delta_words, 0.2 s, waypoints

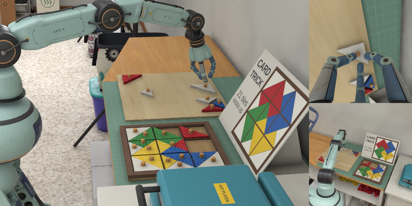R 218 777 1931, 27 96 12, 80 -15 -59, 22, tips 0 -19 147, 17 9 147, -17 9 146. Base. Camera 842, 1 42 91, 100 -2 0

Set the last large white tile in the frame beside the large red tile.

R down 2 close 1i500500500m500500500
